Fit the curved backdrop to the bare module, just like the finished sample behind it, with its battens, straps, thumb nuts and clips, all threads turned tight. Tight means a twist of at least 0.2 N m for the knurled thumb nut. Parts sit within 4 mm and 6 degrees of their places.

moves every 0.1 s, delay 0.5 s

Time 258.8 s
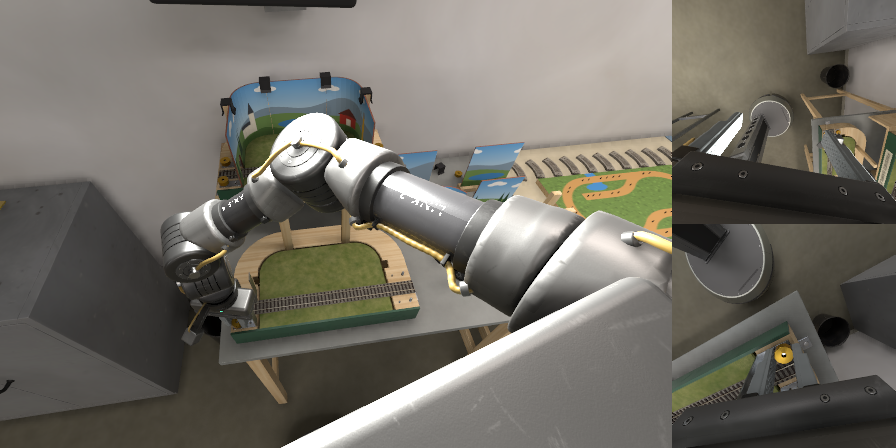C552 R445674316500600500401500511024e493570329 L380570254500600501519499598110e360500195 E477552

R499500500500561500500
R499500501500561500500e503509499
R499500501500561500500e501501500
R499500501500562500500e500498501
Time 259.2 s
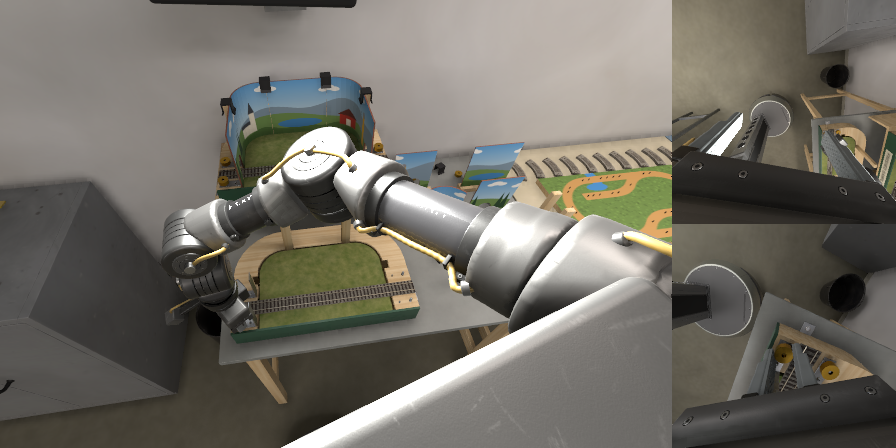C552 R445674315500600500436500577024e496576329 L380570254500600501519499598110e360500195 E477552

R499500501500562500500e500500500
R500500501500560500500e501500501
R500500501500561500500e500498501
R500500501500561500500e499501500
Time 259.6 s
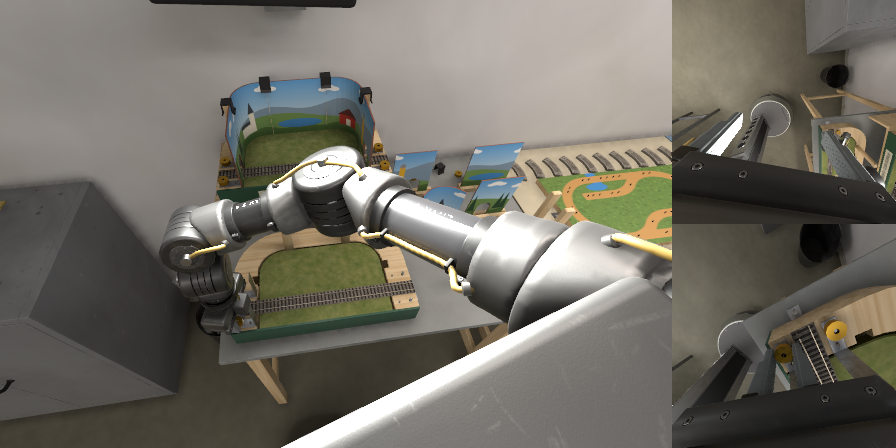C552 R445674315500600500519500598024e498582329 L380569254500600501519499598110e360500195 E477552

R500500501500562499500e500502499
R500500501500562499500e499500499
R500500501500561499500e499498500
R500500501501561499500e500500499
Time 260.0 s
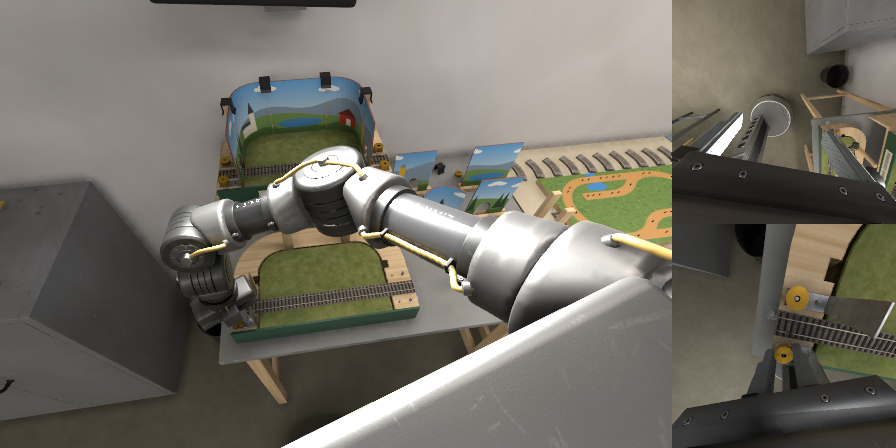C552 R445674315500600499588500547024e499582329 L380569254500600501519499598110e360500195 E477552

R500500501501561499500e500500499
R500500501500561500500e500498501
R501500501500561500500e501500501
R501500501500561500500e500501500
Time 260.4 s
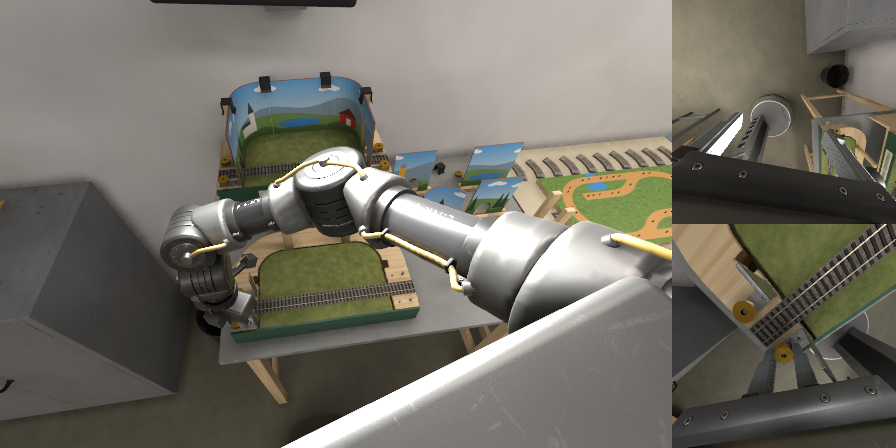C552 R445674315500600499592500461024e499582329 L380569254500600501519499598110e360500195 E477552

R501500501500561499500e500498500
R501500501500561499500
R500500500500561500500e503509498
R500500500500557500500
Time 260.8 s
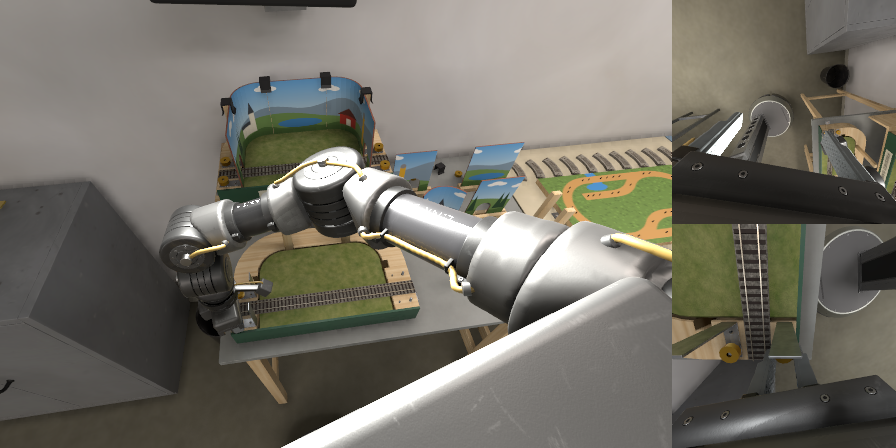C552 R444674316500600500529500404024e499582329 L380569254500600501519499598110e360500195 E477552

R500500500500536500500
R500500500500514500500
hold
hold
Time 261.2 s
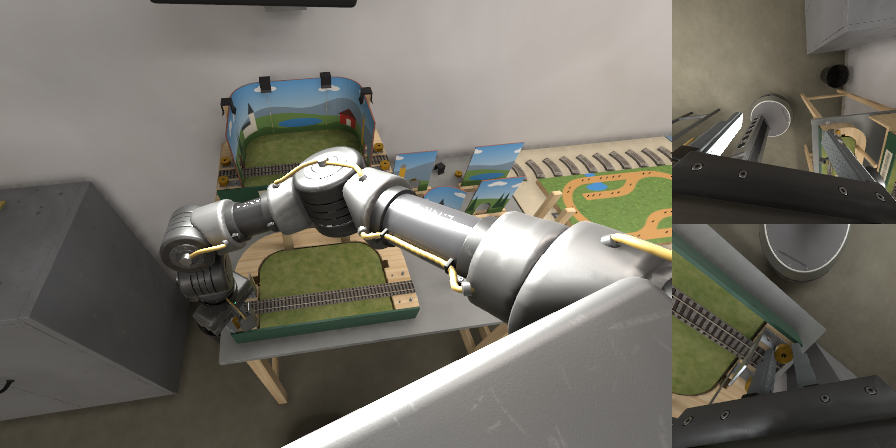C552 R445674316500600500444500417024e499583329 L380570254500600501519499598110e360500195 E477552

R500500500500500500510
R500500500500500500507
hold
hold
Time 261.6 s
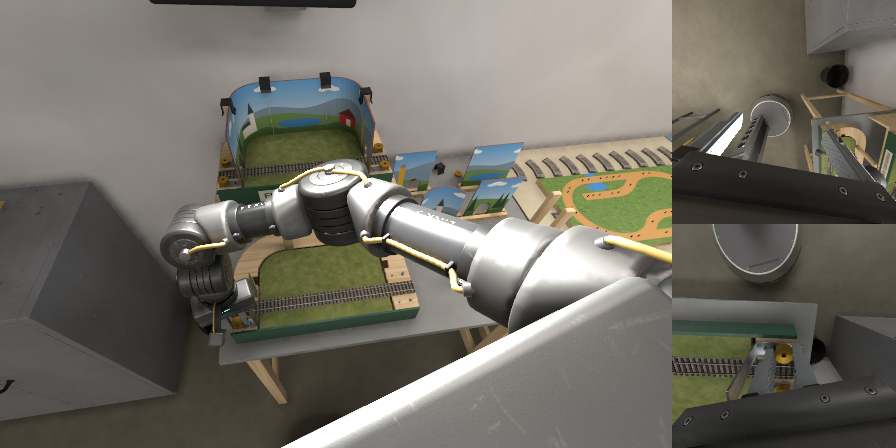C552 R444674316500600500409500459024e500586328 L380570254500600501519499598110e360500195 E477552

R501500500500496500500
R501500500500475500500
R500500500500453501500
R499499500500443501500e495484504
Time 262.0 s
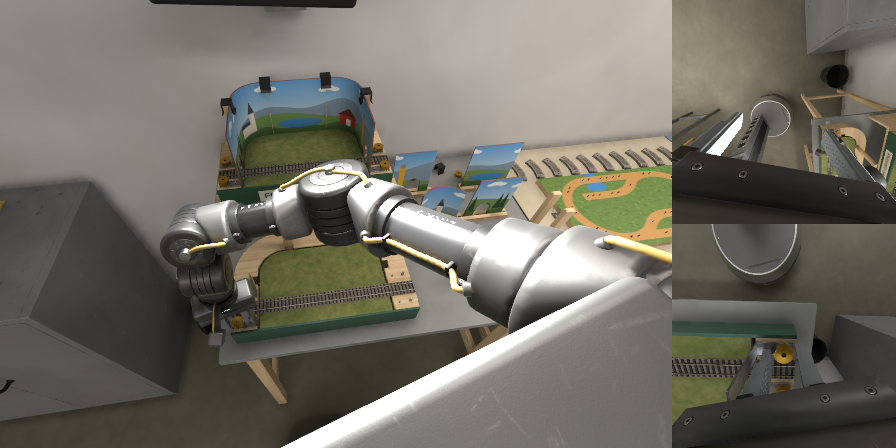C552 R444674316500600500409500459034e500586328 L380570254500600501519499598110e360500195 E477552

R500500500500440500500
R500500500500440500500
R500500500500440500500
R501499500500440500500e493482501
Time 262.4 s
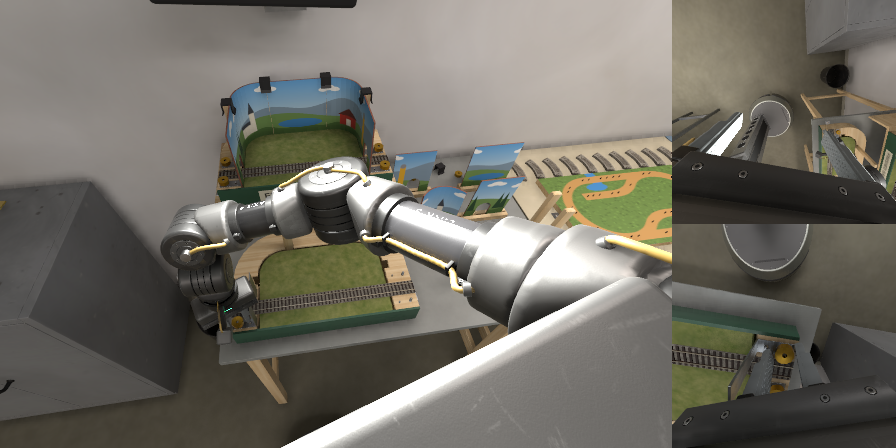C552 R445674316500600500421500439031e500586328 L380570254500600501519499598110e360500195 E477552

R501499500500440500500
R500499500500439500500
R500500500500440501500e499495501
R500500500500440501500e501500501
